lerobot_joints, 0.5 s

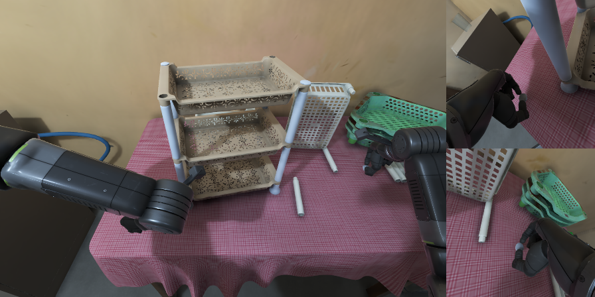R joints 46 36 -2 87 20 -88 23, 602 -462 45, 2 0 -100, 89 -46 1, 8, tips 17 29 106, 18 61 108, 6 43 70, -10 40 63, -22 40 57. L joints 115 29 -118 127 72 -100 156, 413 169 41, 1 0 -100, -52 -85 -1, 7, tips 18 -31 107, 18 -61 108, 6 -44 71, -10 -40 63, -22 -39 57. Torso joints 175. Base. Head 0 31. Camera 172 -1 513, 75 0 -66, 0 -100 0
{"right_j1.pos": 46.3, "right_j2.pos": 36.0, "right_j3.pos": -2.3, "right_j4.pos": 86.8, "right_j5.pos": 19.9, "right_j6.pos": -87.6, "right_j7.pos": 23.3, "right_grip.pos": 8, "right_thumb_x.pos": 17.5, "right_thumb_y.pos": 29.5, "right_thumb_z.pos": 106.4, "right_index_x.pos": 17.9, "right_index_y.pos": 60.8, "right_index_z.pos": 108.3, "right_middle_x.pos": 6.2, "right_middle_y.pos": 43.1, "right_middle_z.pos": 70.4, "right_ring_x.pos": -9.5, "right_ring_y.pos": 40.4, "right_ring_z.pos": 62.9, "right_little_x.pos": -21.6, "right_little_y.pos": 39.9, "right_little_z.pos": 56.7, "left_j1.pos": 114.6, "left_j2.pos": 28.7, "left_j3.pos": -117.8, "left_j4.pos": 127.0, "left_j5.pos": 72.2, "left_j6.pos": -99.9, "left_j7.pos": 156.5, "left_grip.pos": 7, "left_thumb_x.pos": 18.0, "left_thumb_y.pos": -30.6, "left_thumb_z.pos": 106.8, "left_index_x.pos": 17.9, "left_index_y.pos": -60.9, "left_index_z.pos": 108.3, "left_middle_x.pos": 6.2, "left_middle_y.pos": -43.6, "left_middle_z.pos": 70.5, "left_ring_x.pos": -9.6, "left_ring_y.pos": -40.3, "left_ring_z.pos": 62.8, "left_little_x.pos": -21.6, "left_little_y.pos": -39.3, "left_little_z.pos": 56.6, "t1.pos": 174.9, "forward.pos": 0.0, "left.pos": 0.0, "turn_left.pos": 0.0, "pan.pos": 0.0, "tilt.pos": 31.5}

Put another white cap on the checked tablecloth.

{"right_j1.pos": 43.2, "right_j2.pos": 35.2, "right_j3.pos": -2.4, "right_j4.pos": 84.7, "right_j5.pos": 18.3, "right_j6.pos": -83.8, "right_j7.pos": 24.5, "right_grip.pos": 7, "right_thumb_x.pos": 17.4, "right_thumb_y.pos": 29.9, "right_thumb_z.pos": 106.0, "right_index_x.pos": 17.9, "right_index_y.pos": 60.8, "right_index_z.pos": 108.3, "right_middle_x.pos": 6.1, "right_middle_y.pos": 43.1, "right_middle_z.pos": 71.1, "right_ring_x.pos": -9.6, "right_ring_y.pos": 40.4, "right_ring_z.pos": 62.8, "right_little_x.pos": -21.4, "right_little_y.pos": 40.0, "right_little_z.pos": 56.6, "left_j1.pos": 110.8, "left_j2.pos": 27.3, "left_j3.pos": -120.4, "left_j4.pos": 124.7, "left_j5.pos": 69.7, "left_j6.pos": -98.3, "left_j7.pos": 159.3, "left_grip.pos": 7, "left_thumb_x.pos": 17.0, "left_thumb_y.pos": -30.6, "left_thumb_z.pos": 106.3, "left_index_x.pos": 17.9, "left_index_y.pos": -60.9, "left_index_z.pos": 108.3, "left_middle_x.pos": 6.1, "left_middle_y.pos": -43.6, "left_middle_z.pos": 71.2, "left_ring_x.pos": -9.7, "left_ring_y.pos": -40.3, "left_ring_z.pos": 62.7, "left_little_x.pos": -21.4, "left_little_y.pos": -39.3, "left_little_z.pos": 56.5, "t1.pos": 174.5, "forward.pos": 0.0, "left.pos": 0.1, "turn_left.pos": 0.0, "pan.pos": 0.0, "tilt.pos": 31.5}
